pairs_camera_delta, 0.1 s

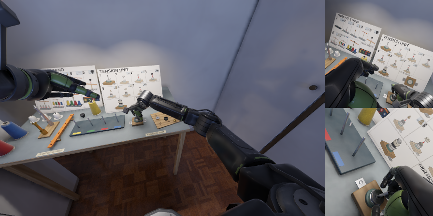R -160 66 691, 0 78 63, -68 -46 57, 24, tips 16 20 106, 17 74 107, 6 43 71, -10 41 63, -21 39 57. L -236 -57 342, 52 17 84, 74 39 -54, 96, tips 15 12 123, 21 -106 124, 4 -106 125, -13 -107 122, -28 -104 102. Camera 522, 0 -77 -63

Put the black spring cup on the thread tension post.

R: position x=+0 y=-8 z=-6 grip=+1 thumb thumb_x=+0 thumb_y=+0 thumb_z=+0 index index_x=+0 index_y=+0 index_z=+0 middle middle_x=+0 middle_y=+0 middle_z=+3 ring ring_x=+0 ring_y=-1 ring_z=+3 little little_x=+0 little_y=+0 little_z=+2 | L: position x=+0 y=+0 z=+0 rotation rx=+0.0 ry=-0.1 rz=+0.0
